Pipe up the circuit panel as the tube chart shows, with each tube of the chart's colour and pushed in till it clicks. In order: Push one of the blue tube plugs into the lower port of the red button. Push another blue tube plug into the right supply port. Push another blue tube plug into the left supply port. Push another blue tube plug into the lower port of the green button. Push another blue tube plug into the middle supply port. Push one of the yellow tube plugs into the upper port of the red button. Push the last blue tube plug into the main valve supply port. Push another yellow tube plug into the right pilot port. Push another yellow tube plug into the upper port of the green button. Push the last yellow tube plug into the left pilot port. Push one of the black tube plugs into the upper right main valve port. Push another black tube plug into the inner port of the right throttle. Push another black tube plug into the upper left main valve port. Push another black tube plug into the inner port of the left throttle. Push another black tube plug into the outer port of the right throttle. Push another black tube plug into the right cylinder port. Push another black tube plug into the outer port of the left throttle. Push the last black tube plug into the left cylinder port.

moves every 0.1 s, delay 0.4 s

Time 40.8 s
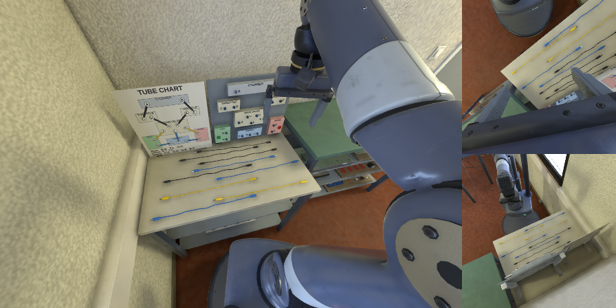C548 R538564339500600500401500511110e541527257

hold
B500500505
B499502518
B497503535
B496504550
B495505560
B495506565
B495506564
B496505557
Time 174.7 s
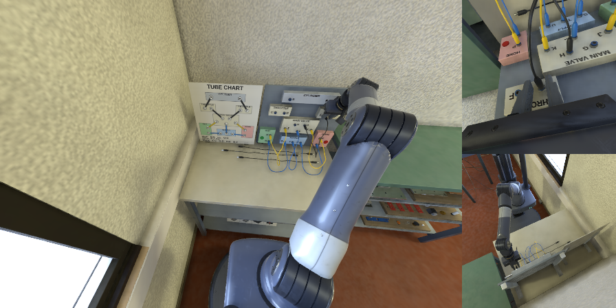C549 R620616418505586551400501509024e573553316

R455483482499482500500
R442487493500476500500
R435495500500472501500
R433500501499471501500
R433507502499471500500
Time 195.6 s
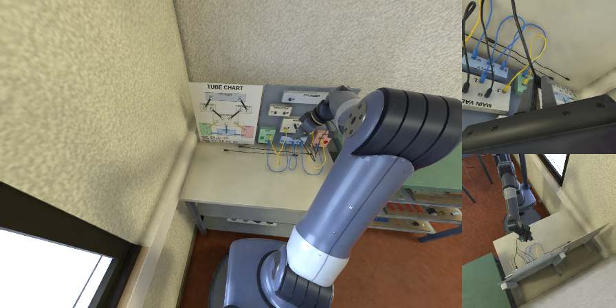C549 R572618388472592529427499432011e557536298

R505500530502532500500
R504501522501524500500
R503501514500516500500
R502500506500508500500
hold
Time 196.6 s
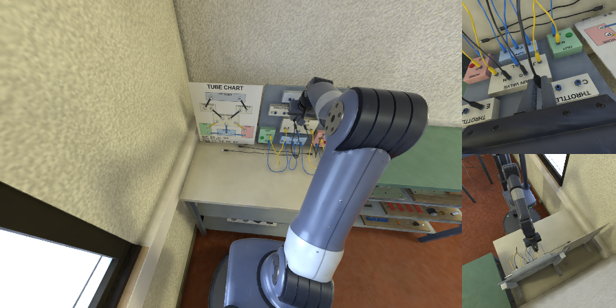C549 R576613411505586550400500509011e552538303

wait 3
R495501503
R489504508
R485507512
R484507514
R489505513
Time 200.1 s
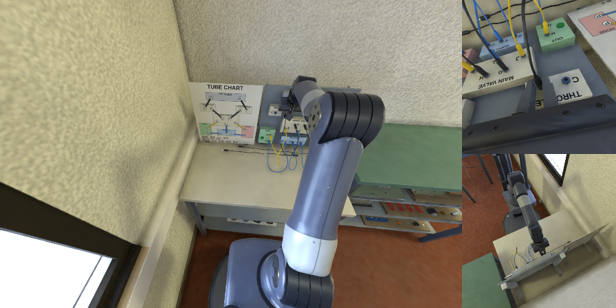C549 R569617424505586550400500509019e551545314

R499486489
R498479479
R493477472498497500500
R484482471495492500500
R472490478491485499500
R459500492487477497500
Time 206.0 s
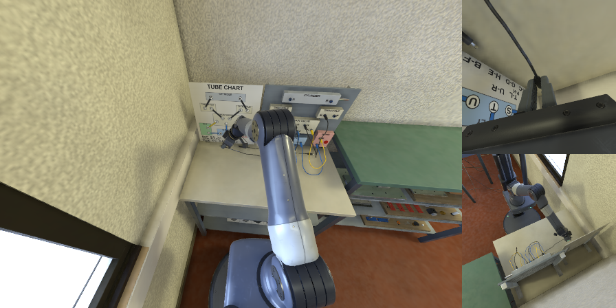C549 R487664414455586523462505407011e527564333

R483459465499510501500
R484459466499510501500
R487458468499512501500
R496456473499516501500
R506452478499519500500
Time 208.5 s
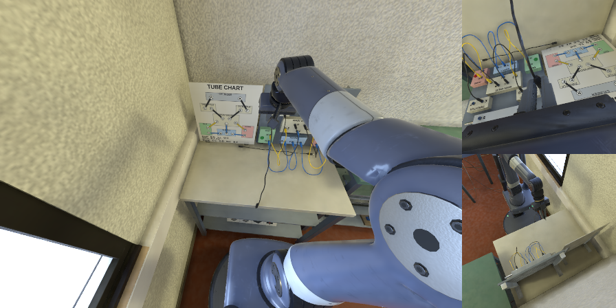C548 R539587375503587550400500507011e541527261

R562517497
R562516501
R562514510
R561512518499500499500
R560510524
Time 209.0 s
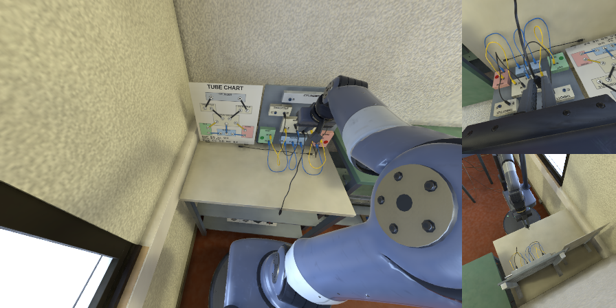C548 R572597370504587549400500509011e542527264

R559508527
R558508528
R557508529500501500500
R552508530
R545509531500500499500
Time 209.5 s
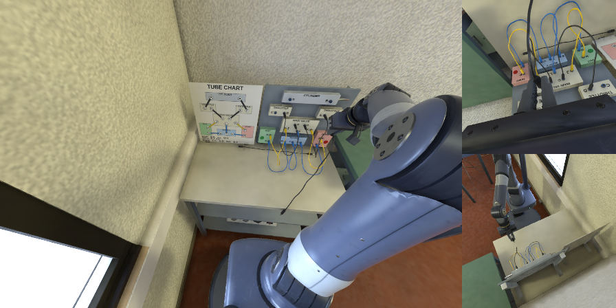C548 R604604377504588548400500509011e555530282

R531510533
R517510534
R507507527
R502504517
R500501508
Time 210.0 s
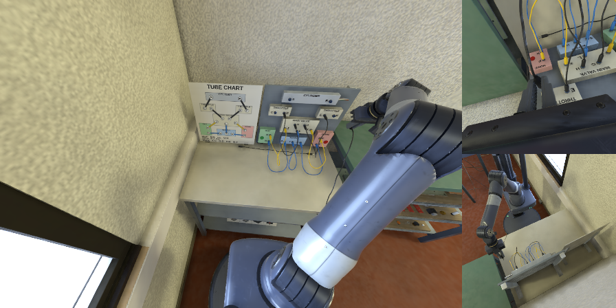C549 R633609392504588547400500509011e576544302

R499500502
hold
hold
hold
hold
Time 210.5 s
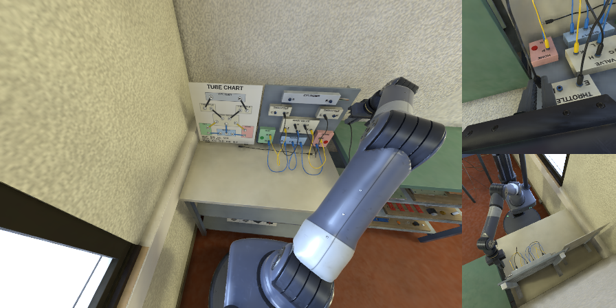C549 R638613405505588547400501509011e582554312

R499499499
R498499499
hold
hold
hold
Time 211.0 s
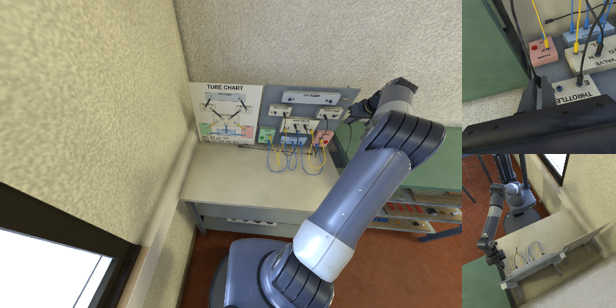C549 R638613405505588548400501509011e582554312

R494502503
R488504508
R484506512
R483507513
R487505513
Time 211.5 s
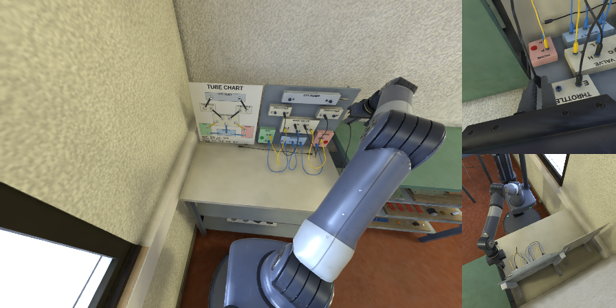C549 R638613405505588548400501509011e581554311

R495502511
R499500510
R500500509
R500499508
R501499508
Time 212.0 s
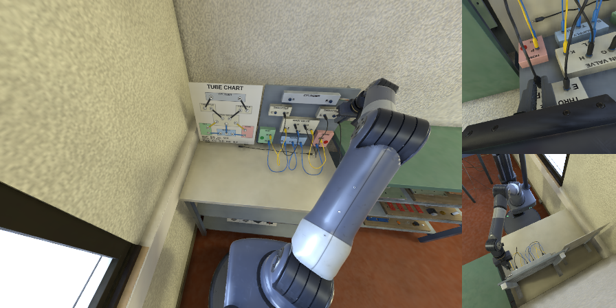C549 R631616411505588547400501509011e579555315

R501498510
R502499515
R502499518
R502501519
R502504516
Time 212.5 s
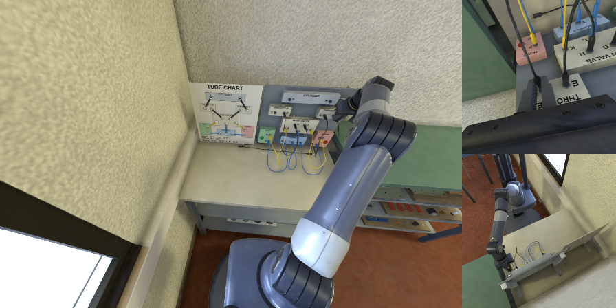C548 R631617416504589546400500509011e580559319

R501506513
hold
hold
R500503504
R500500498
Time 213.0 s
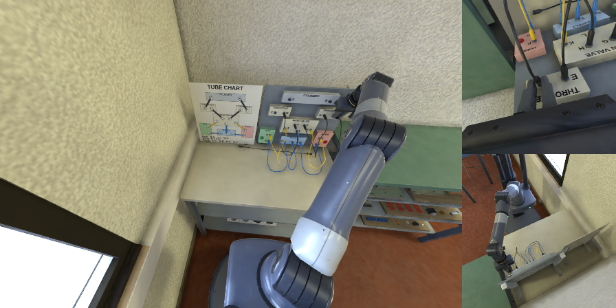C548 R631615419504589545400500509012e582564323

R500499496
hold
hold
hold
hold
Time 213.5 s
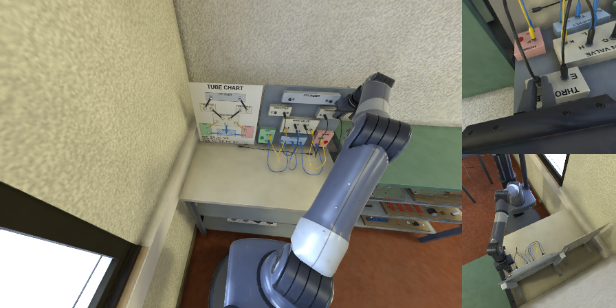C549 R631614418505588547400501509011e581561320

hold
hold
hold
hold
R500499496
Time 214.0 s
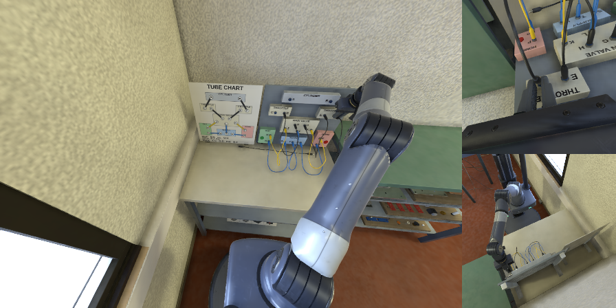C549 R631614417505588547400501509011e580560320

R499499493
R500498489
R501498486
R505497483
R509497482
R512497482
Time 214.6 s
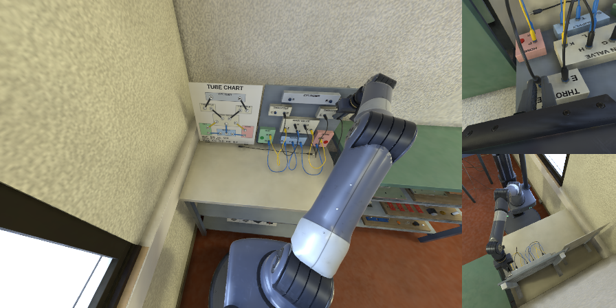C549 R631614416505588548400501509011e580559319

R513497484
R510497488
R506497491
R502498495
hold
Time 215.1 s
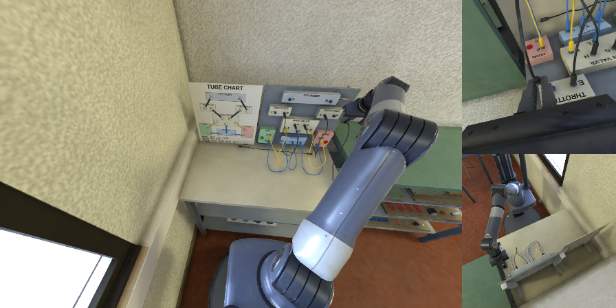C549 R635613407505588548400501509011e580554313

hold
hold
hold
hold
R499500500
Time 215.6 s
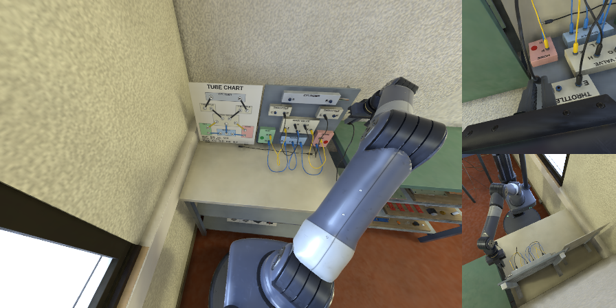C549 R638613404505588548400501509011e581554311

hold
hold
hold
R494501503
R489504508
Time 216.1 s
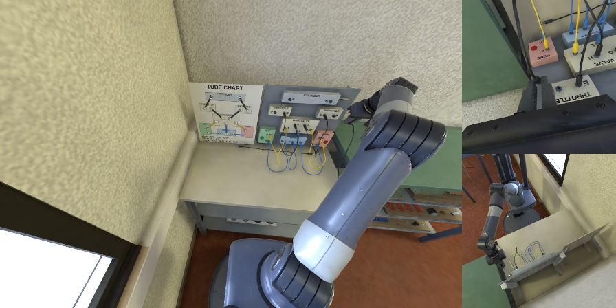C549 R638613404505588547400501509011e581554311

R484507512
R483508514
R488505513
R495502511
R499500510
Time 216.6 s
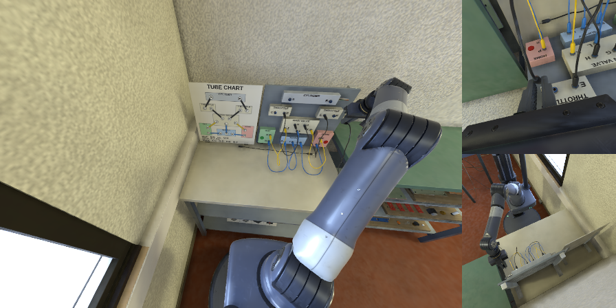C549 R635614407505588547400501509011e581554312

R499499509
R500498508
R501499507
R501499505
R500499504
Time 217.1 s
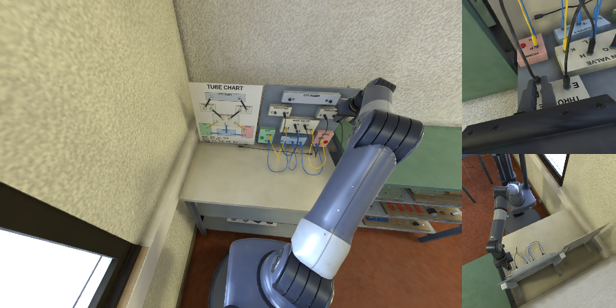C549 R631617414505588547400501509011e579557317

hold
hold
hold
hold
hold
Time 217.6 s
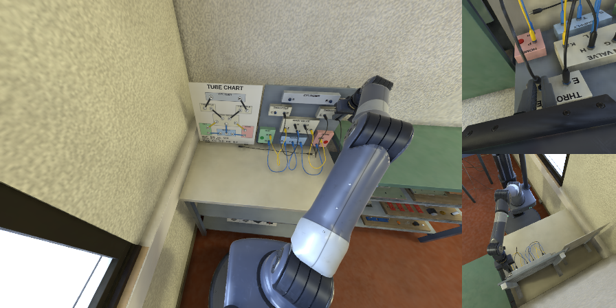C549 R631617417505588547400501509011e580560320

hold
R500499502
R500499506
R500500508
R500499507
R500499507
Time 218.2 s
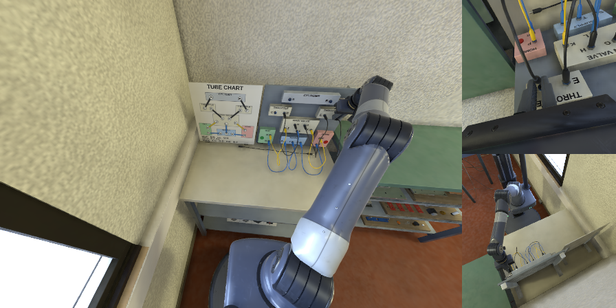C549 R631617418505588548400501509011e580561320

hold
hold
R501499508
R501499509
R501499510
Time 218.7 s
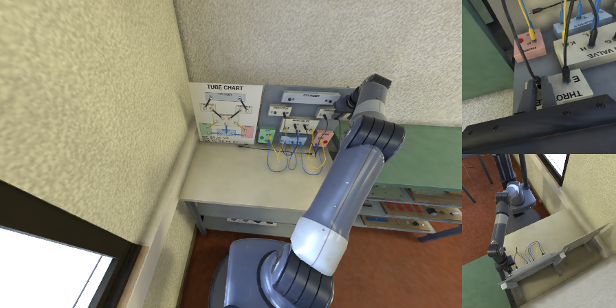C548 R631617420504589546400500509011e582564323

hold
hold
R500499503
R500499498
R500499497
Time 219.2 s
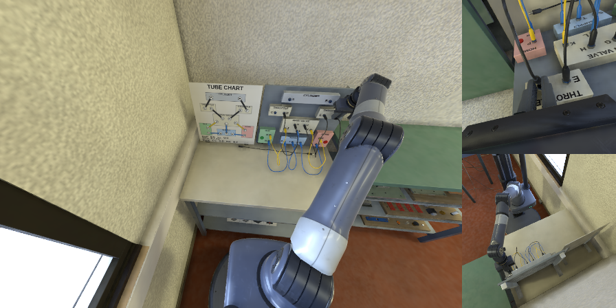C548 R631617420504589545400500508011e582565324

R499499497
hold
hold
hold
hold
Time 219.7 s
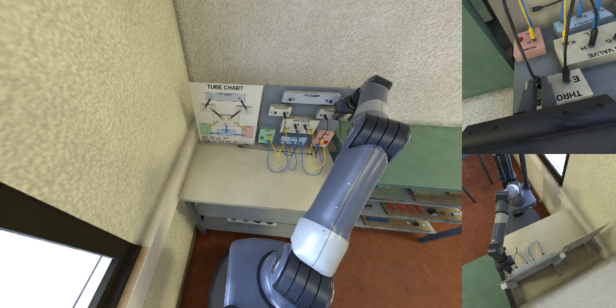C549 R631617418505588548400501509011e581562321

R500499498
hold
hold
hold
hold
R500499502
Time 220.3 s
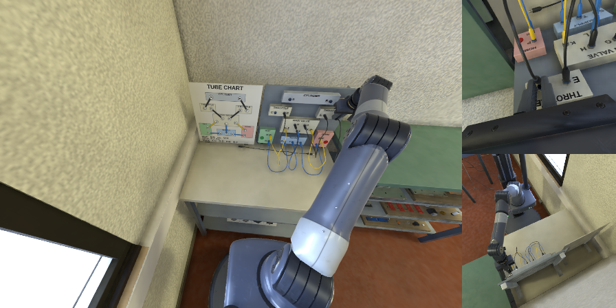C549 R631617418505588547400501509011e581561320

R500499504
R500499505
R500499506
R500499506501500500500
hold
